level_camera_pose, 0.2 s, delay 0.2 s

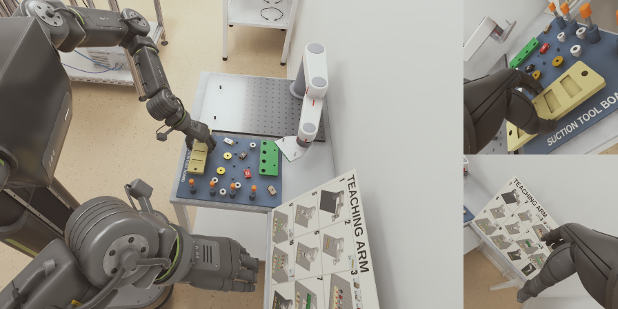R -12 452 112, 0 100 0, 100 0 7, 81, tips 13 -10 103, 18 89 104, 3 90 105, -11 90 102, -24 88 86. L -83 771 555, 0 100 1, -99 0 10, 45, tips 13 -10 104, 20 -67 105, 6 -67 105, -8 -34 51, -17 -33 46. Base. Camera 807, 2 82 57, 100 -2 0
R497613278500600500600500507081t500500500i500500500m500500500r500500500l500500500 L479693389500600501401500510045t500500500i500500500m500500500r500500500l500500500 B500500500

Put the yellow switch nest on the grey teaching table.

L484685411499600500401499510030t502476496i499513498m500511497r500499497l500499497
